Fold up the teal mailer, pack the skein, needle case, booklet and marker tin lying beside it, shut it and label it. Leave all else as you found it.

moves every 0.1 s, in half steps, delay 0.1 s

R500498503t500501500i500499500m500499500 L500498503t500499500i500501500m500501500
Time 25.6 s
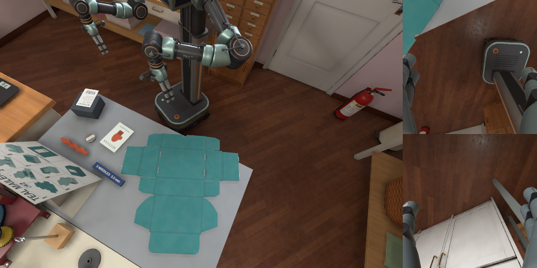C563 R355700496500600500563500422126t500425646i512574647m488574647e413668543 L465669391500600500437500578126t500575645i512426647m488426647e543621400

R495492481492514501500t500503501i500498501m500498501 L478498489498492509500t500498501
R483480447480538503500t500515505i500489504m500489504 L444498468499478522500t500490504i500508503m500508503
R475474423473554502500t500504500i500496500m500496500 L419498454500468530500t500496500i500504500m500504500
R473472417471558498500t500502498i500498498m500498498 L412500451499468532500t500497498i500505499m500505499
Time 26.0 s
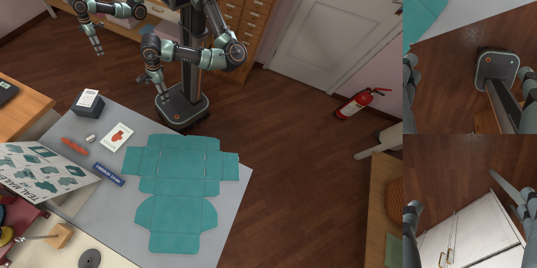C563 R352698488498600491548493413118t500433648i512568649m488568649e412668541 L457669387490599500430493571123t500570648i512430648m488430648e540627402

R473472417470558493500t500504497i500494498m500494498 L411500452499470532500t500494498i500508499m500508499
R474470418470558490500t500505501i500497501m500497501 L413498456501470531500t500491499i500509499m500509499
R478472420470558487500t500500499i500499499m500499499 L411498458504472528500t500491500i500511500m500511500
R478472420469558484500t500502499i500496499m500496499 L407498457504474528500t500493500i500504500m500504500
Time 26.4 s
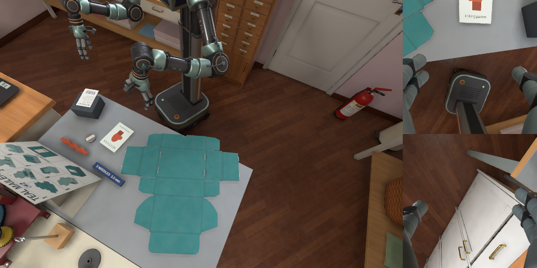C563 R346692470495596472507473404110t500437647i512564648m488564648e408665533 L437669376469595496419475553104t500562646i512440647m488440647e526643406

R478472420471556483500t500508499i500491499m500491499 L406500459505476526500t500494500i500510500m500510500
R476472422470554480500t500510500i500489500m500489500 L406500461505478524500t500494500i500505500m500505500
R476472422468554476500t500509500i500489500m500489500 L404498465506482522500t500493500i500511500m500511500
R480474424469552474500t500506500i500495500m500495500 L403498469507486520500t500493500i500505500m500505500
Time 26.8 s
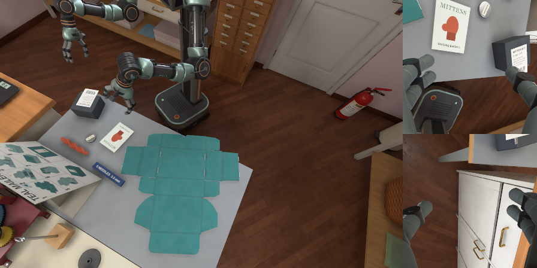C563 R341686452493589455465456418093t500444646i512554647m488554647e404662526 L417670367453588495417458538088t500554646i512449647m488449647e506652410

R481474425469552471500t500505500i500496500m500496500 L401498472509488517500t500493500i500511500m500511500
R482474428470550470500t500506500i500495500m500495500 L403498476509490514500t500493500i500505500m500505500
R480474427470548467500t500507500 L402498481508494513500t500493500i500512500m500512500
R482474428470546467500t500508500i500495500m500495500 L402498483506496512500t500493500i500505500m500505500
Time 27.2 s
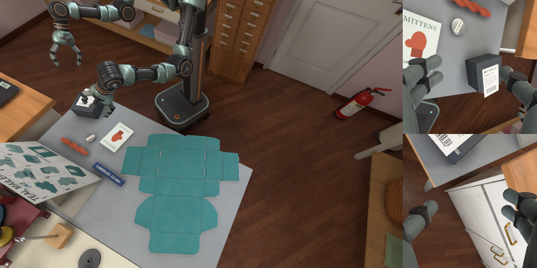C563 R337681435492579439429452448079t500451646i512548647m488548647e401659520 L395670361443582497420446528070t500545646i512458647m488458647e486652412

R482472428469546464500t500508500i500490500m500490500 L398498485506498512500t500493500i500512500m500512500
R482474431471544463500t500507500i500495500m500495500 L398498488506502509500t500489500i500506500m500506500
R482476434472542461500t500507500i500490500m500490500 L402498491505504506500t500488500i500512500m500512500
R486476436472538461500t500504500i500495500m500495500 L404498495504506505500t500487500i500506500m500506500
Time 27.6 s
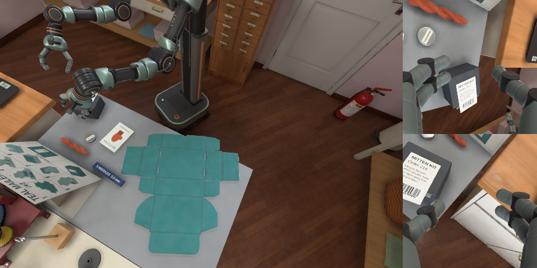C563 R332676419489567427407468484063t500460646i512540647m488540647e397655515 L373670358438578502425439525049t500535646i512469647m488469647e467645412

R487480450477530467500t500504500i500495500m500495500 L423498499502506504500t500494499i500506499m500506499
R494490478488516483500t500505499i500496499m500496499 L465496503t500497499
Rt500511498i500492499m500492499 Lt500492497i500507498m500507498
R505496504t500502500i500498500m500498500 L506496502t500497500i500501500m500501500
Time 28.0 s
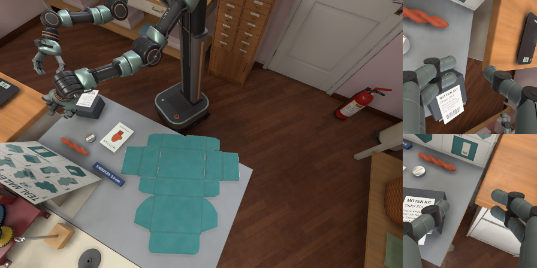C563 R330673410487559421401486505050t500466645i512533646m488533646e395651511 L360670357436577505427438527033t500526645i512476646m488476646e454633410

Rt500497500i500501500m500501500 Lt500493498i500505499m500505499
Rt500495501 Lt500502501i500499501m500499501
Lt500503501
hold
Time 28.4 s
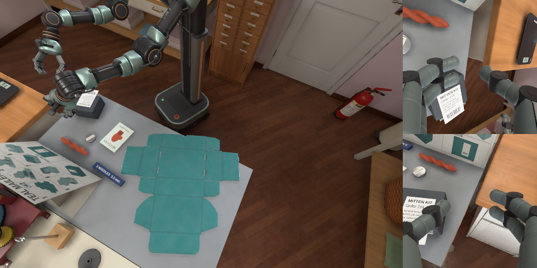C563 R330673410487559420401485505049t500466645i512533646m488533646e395651511 L360670357436577505427437527026t500521644i512479646m488479646e454633410

R501496506 L504496505
L504494505
R502496504
hold
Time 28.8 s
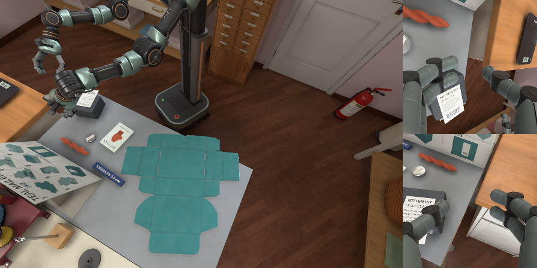C563 R330673410487559420401485505050t500466646i512533646m488533646e395651511 L360670357436577505427437526029t500524645i512478647m488478647e455633410

hold
B501501502
B504504509
B509509520
B515514531
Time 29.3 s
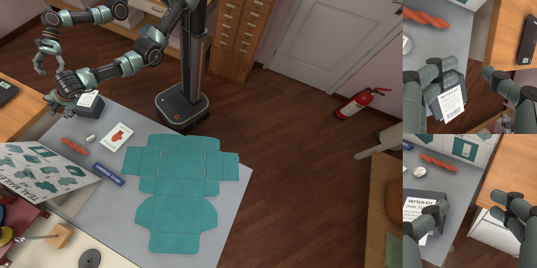C563 R331672409488559420401485504050t500466646i512533646m488533646e395651509 L361669356436577504426438526029t500524645i512478647m488478647e456633409

B520519542
B524524552
B527527559
B530531566
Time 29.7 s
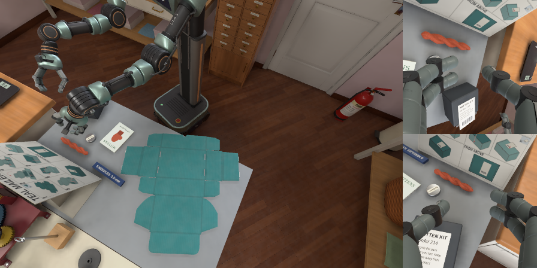C563 R343673381498559419401485492050t500466646i512533646m488533646e395651489 L380670333436577496424438517029t500524645i512478647m488478647e467633397

B533534573
B534536577
B535537579
B535537580
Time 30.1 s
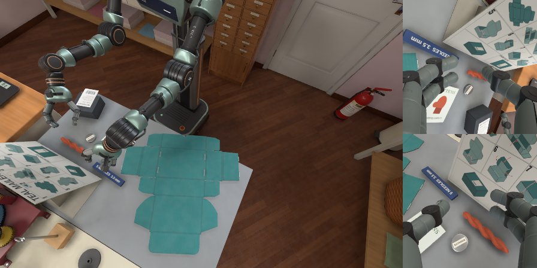C563 R374673337515559421405485472050t500466646i512533646m488533646e403651453 L420670297438577483422438501029t500524645i512478647m488478647e492633378

B535537580
B534536577
B533535574
B530531568
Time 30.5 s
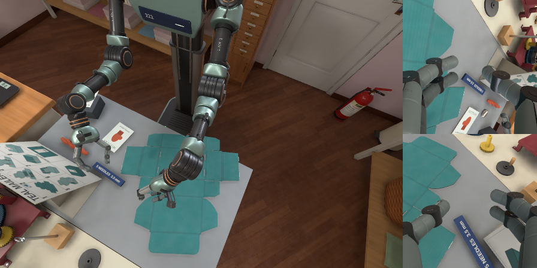C563 R419673296533559426415485450051t500466646i512533646m488533646e419651416 L473670268444577469424437482029t500524645i512478647m488478647e524633364

B527528562
B524524554
B520520545
B516516535
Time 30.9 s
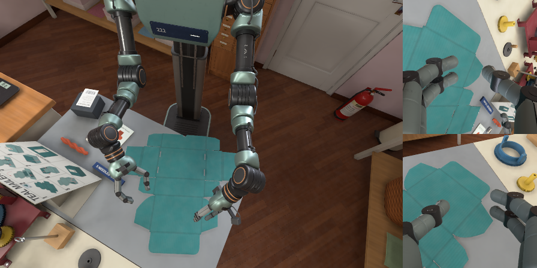C563 R460673272545560434425485435051t500466646i512533646m488533646e438651391 L518670255450577460429437469029t500524645i512478647m488478647e550634359

B511510523
B506505512
hold
hold
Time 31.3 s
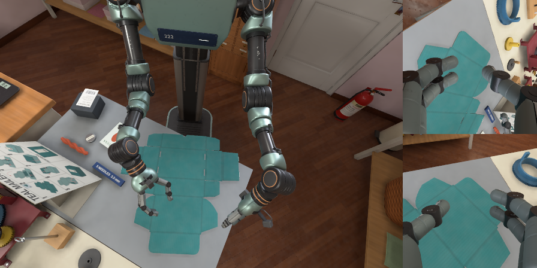C563 R478673265550560437430485430051t500466646i512533646m488533646e447651381 L538670252453577456431437463029t500524645i512478647m488478647e561634358

hold
hold
hold
R502500501 L502500501
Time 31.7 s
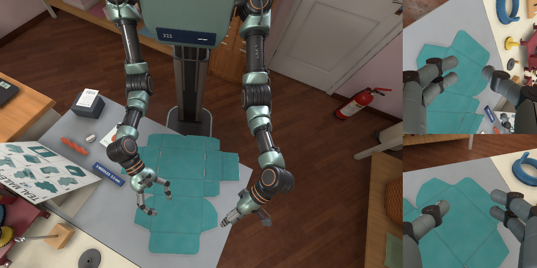C563 R477672266550559437430485430051t500466646i512533646m488533646e447651381 L536669252454577456431437463029t500524645i512478647m488478647e561633358

R498506503e498504496 L498504503e498502496
R496516505e498516496 L496514505e498514496
R498530503e498530496 L496528505e498528496
R499540502e498538496 L499540504e500536497
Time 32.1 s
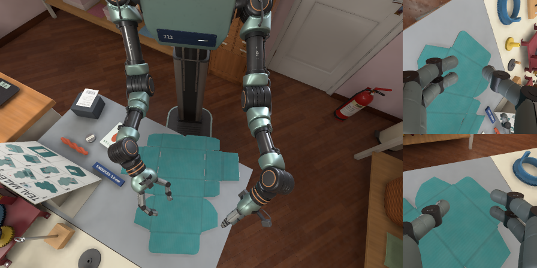C563 R477675265550559437430485430051t500466646i512533646m488533646e446653381 L537672252454577456431437463029t500524645i512478647m488478647e561635358

R500548500e498540496 L500550503e500538497
R500548503e498540496 L500550503e500538497
R499544504e500540497 L500542503e498536496
R499538504e498538496 L498536503e498534496
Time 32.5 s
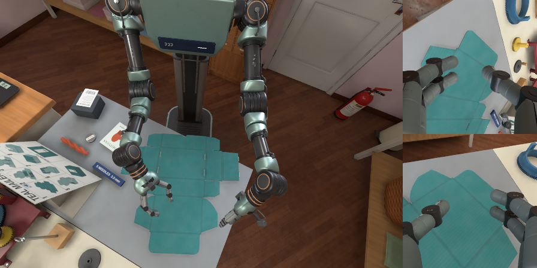C563 R477685265550559437430485430051t500466646i512533646m488533646e446662381 L537682252454577456431437463029t500524645i512478647m488478647e561644358

R499540504e498538496 L499538504e498536496
R499536502e499536494 L498536503e498534496
R499538502e499538494 L500538503e498536496
R499538502e499538494 L499538502e498536496
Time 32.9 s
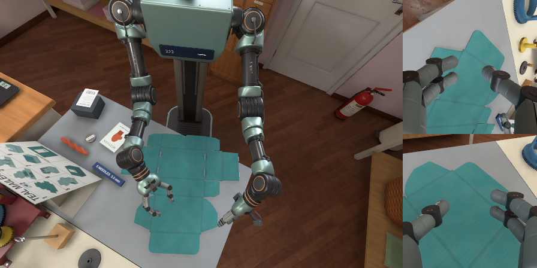C563 R477694265551559437430485430051t500466646i512533646m488533646e446671381 L537691252454577456431437463029t500524645i512478647m488478647e561653358

R499538502e498540496 L500538503e500536497
R499540502e498540496 L499540504e498536496
R500538503e500538497 L499538504e500536497
R500536503e500538497 L499536502e498534496
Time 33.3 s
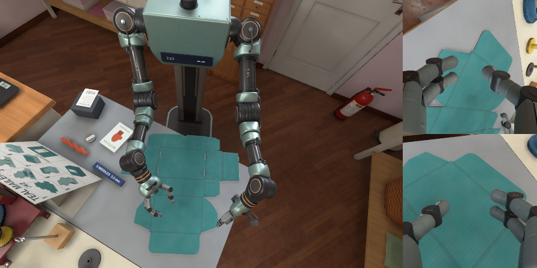C563 R477703265550559437430485430051t500466646i512533646m488533646e446680381 L537700252454577456431437463029t500524645i512478647m488478647e561662358

R500536503e498538496 L499536502e498536496
R499538502e498540496 L498538503e498538496
R499530502e499538494 L499530504e500536497
R498520503e499530494 L500518503e501526496
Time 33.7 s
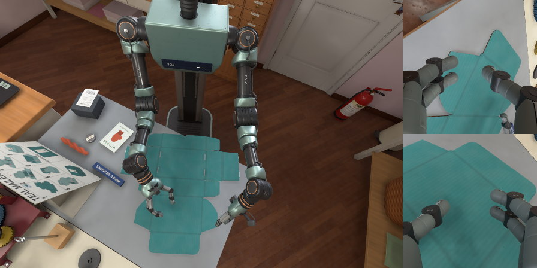C563 R477711265550559437430485430051t500466646i512533646m488533646e446688381 L537708252454577456431437463029t500524645i512478647m488478647e561671358

L500506503
hold
hold
hold
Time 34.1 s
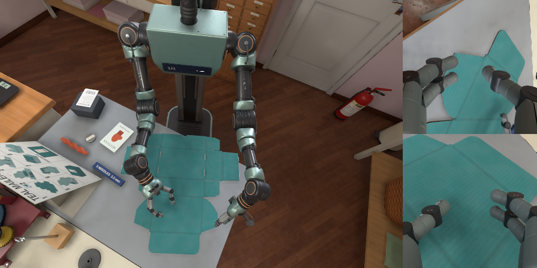C563 R477714265550559437430485430051t500466646i512533646m488533646e446693381 L537711252454577456431437463029t500524645i512478647m488478647e561675358

hold
R510524497 L502514501
R519546495498498499500 L504526501
R515548496 L506522502
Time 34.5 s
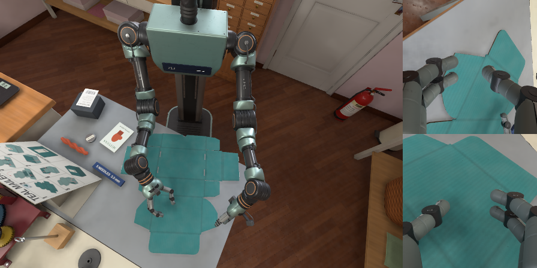C563 R478716265550559437430485430051t500466646i512533646m488533646e447692381 L537712252454577456431437463029t500524645i512478647m488478647e561674357

R504532501
R499520504 L500498503500498500500
hold
hold
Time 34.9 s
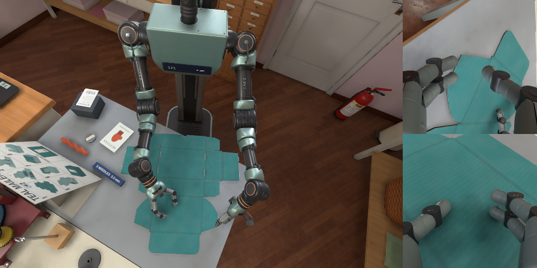C563 R480721264552557437431485430049t500467645i512533646m488533646e447692381 L538714252454577455432437463029t500524645i512478647m488478647e561674358

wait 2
Rt500497500
Rt500497501
L498500499
hold
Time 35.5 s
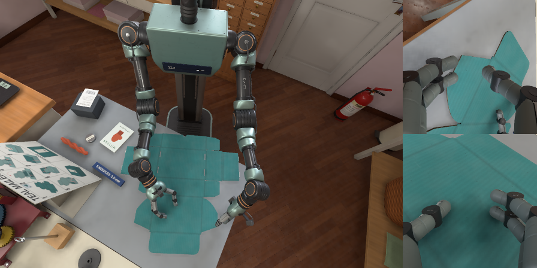C563 R480721264552557437431486429049t500467645i512533646m488533646e447692380 L538715252454577455432437463029t500524645i512478647m488478647e561674357

Rt500497501
hold
hold
R498524503t500496501 L497514500
R496528505 L494528501
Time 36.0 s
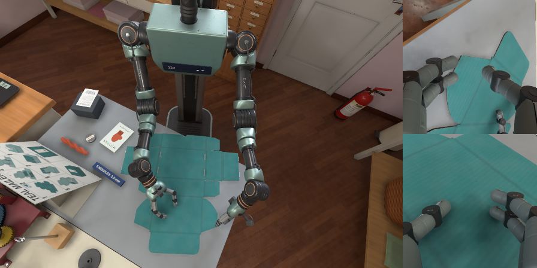C563 R480721264552557437431486429049t500467645i512533646m488533646e447692380 L538715252454577455432437463029t500524645i512478647m488478647e561674357

L487522500
L483508499
L480502500500502500500
Rt500496502 L482500501
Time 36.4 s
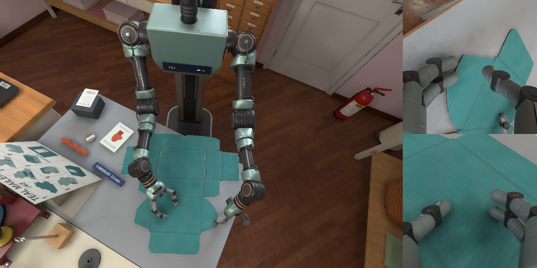C563 R480721264553557437430486429049t500467645i512533646m488533646e446692380 L535718252454577455432437463029t500524645i512478647m488478646e560674357

Rt500495502 L487498500
L493494500m500499500
L498492499
L500492500
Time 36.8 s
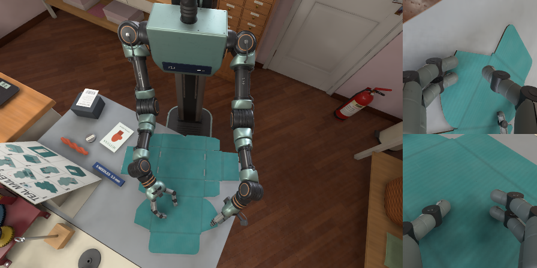C563 R480721264553557437430487429050t500466646i512533646m488533646e446692380 L533718252453577456431437463029t500524645i512478647m488477646e558674357

R499528504 L500492500
Rt500495501 L498490499
L498490499
L497490500
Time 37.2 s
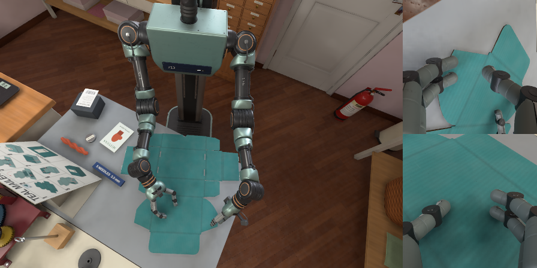C563 R480721264553557437430487429050t500466646i512533646m488533646e446692380 L533716252453577456431437463030t500524645i512478647m488477646e558675357

L497490500
L496488499
L494484498
L491480498
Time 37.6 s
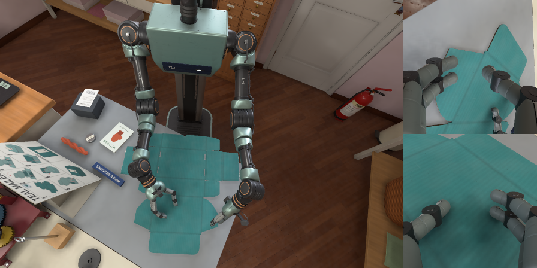C563 R480721264553557437430487429050t500466646i512533646m488533646e446692380 L532713252454577456431437463030t500524645i512478647m488477646e558674357

Rt500494501 L487476500
L484474501
L481476498
L486480499
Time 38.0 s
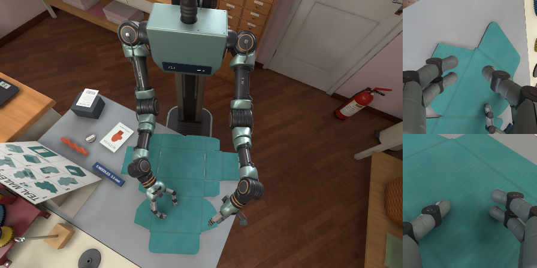C563 R480721264553557437430486429050t500466645i512533646m488533646e446692380 L529708252453577456431437463030t500524645i512478647m488477646e557674357

L510490500
L538504499
L550522497
L542536497
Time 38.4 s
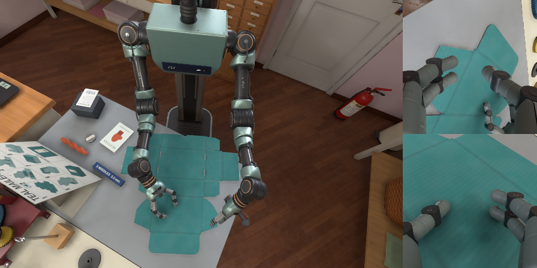C563 R480721264553557437430487429050t500466645i512533646m488533646e446692380 L533707252454577456431437463030t500524645i512478647m488477646e558673357

L526550499
L510552500
L503536500
L501512498
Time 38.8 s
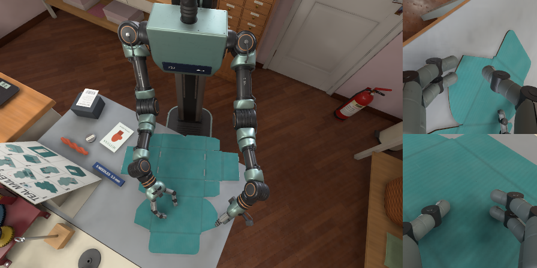C563 R480721264553557437430486429050t500466645i512533646m488533646e446692380 L538717252453577456431437463030t500524645i512478647m488477646e561674357

hold
hold
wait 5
L498490499500498500500
L498480499
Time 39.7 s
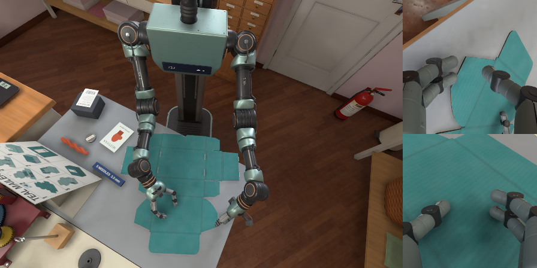C563 R480721264553557437430486429050t500466645i512533646m488533646e446692380 L538718252453577456431437463030t500524645i512478647m488477646e561674357

L498484499
hold
hold
hold
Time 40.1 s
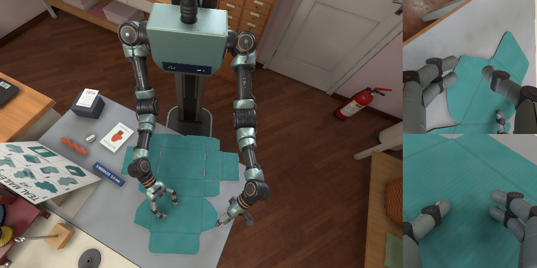C563 R480721264553557437430486429050t500466645i512533646m488533646e446692380 L538715252454577455432437463030t500524645i512478647m488477646e561674357

R499532504 L498516499
R499534504 L496528499
L488524499
L483512499
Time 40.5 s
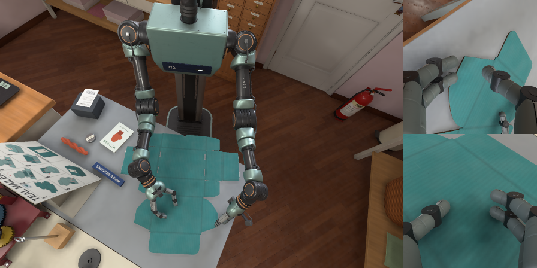C563 R480721264553557437430487429050t500466645i512533646m488533646e446692380 L537718252454577455432437463030t500524645i512478647m488477646e561674357

L480502500
L480500500
L480500500
R499534504t500495502 L484500501m500505500
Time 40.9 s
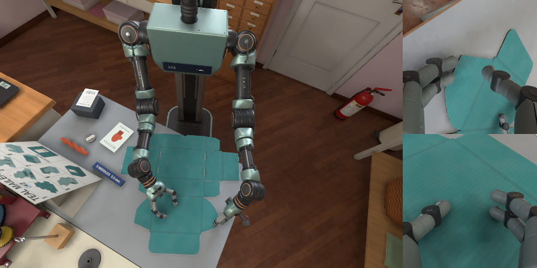C563 R480721264553557437431487429050t500467645i512533646m488533646e446692380 L535718252455577455431438463032t500524645i512478647m488473647e559674357

L486500502
L486498502m500508499
Rt500494502 L488498503m500510498
L488496503m500512498
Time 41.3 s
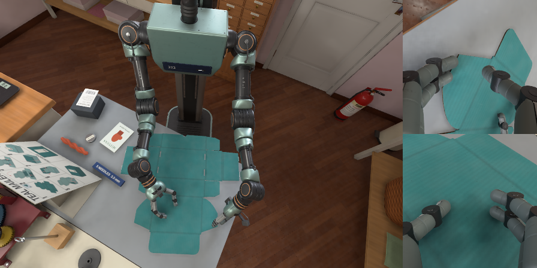C563 R480721264553557437431487429049t500467645i512533646m488533646e446692380 L535717252455577455431438463033t500524645i512478647m488470648e559674357

L486494502m500514497
L486492499m500515497
L486492499m500516496
L486492499m500517496
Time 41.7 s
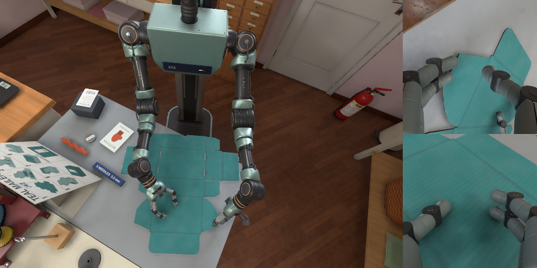C563 R480721264553557437431487429049t500467645i512533646m488533646e446692380 L535716252455577455431438463033t500524645i512478647m488470648e559674357

L484492501m500518496
L483490499m500519495
L481490498m500519495
L478486499m500519495
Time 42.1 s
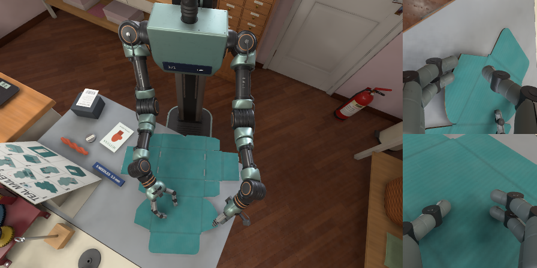C563 R480721264553557437431487429049t500467645i512533646m488533646e446692380 L535714252455577455430438463032t500524645i512478647m488473647e559674357

L476484499m500519495
L473482499m500518495
Rt500492501 L470484500m500515496
L470486497m500510498
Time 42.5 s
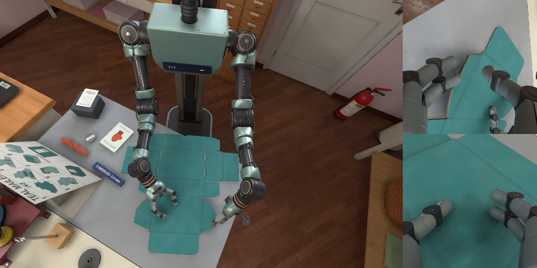C563 R480721264553557437431486429048t500468645i512533646m488533646e446692380 L533709252455577455431438463026t500524645i512478647m488485644e558674357

L472486497m500501501
L488482499m500489504
L514492501m500487504
Rm500500501 L538504499m500489502
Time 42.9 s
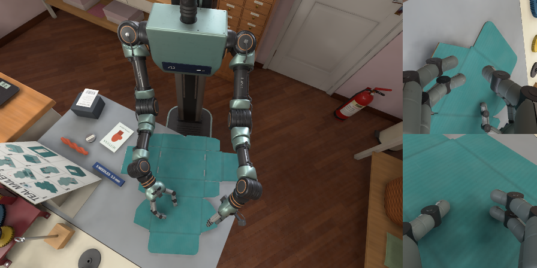C563 R480721264553556437430487430050t500466645i512533646m488533646e446692380 L528706252454577455431437463026t500524645i512478647m488485645e555673356

L550522497m500494501
L544538495
L527550498
Rt500493502 L511554498
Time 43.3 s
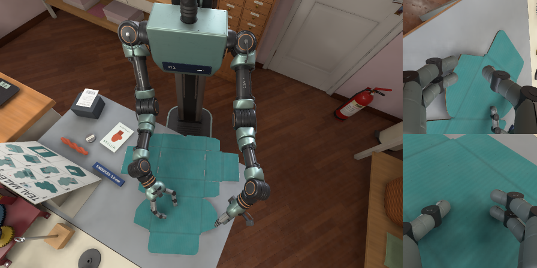C563 R480721264553557437430486430050t500466645i512533646m488533647e446692380 L537712252454577455432437463030t500524645i512478647m488477647e560673357

L503536500
hold
Rm500499500
Rt500493502
R501528508
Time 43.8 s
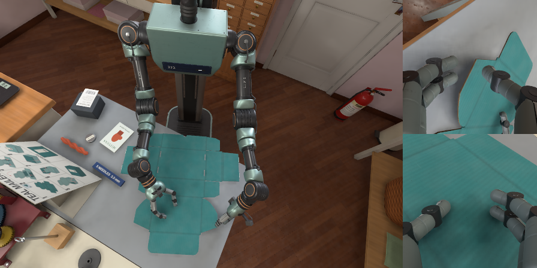C563 R480721264553557437430486430050t500467645i512533646m488533647e446692380 L538717252454577455432437463030t500524645i512478647m488477647e561674357

R497498523
R493468545501496506500
R486464575498488503500
R479476597496480499500t500500499 L500494507
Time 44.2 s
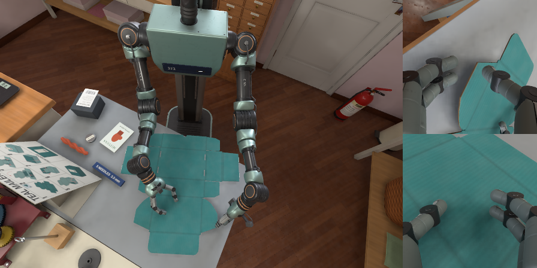C563 R479718269553558438432486428055t500461647i512533646m488533647e447695384 L538718251454577456432437463030t500524645i512478647m488477647e561674357

R473494612495476496500t500508498i500497500m500496499
R472498609495474494500t500503499i500499501m500500499 L498498503
R473502608496474495500t500505499i500496500m500497499
R475502606496474495500t500502500i500501500m500501500
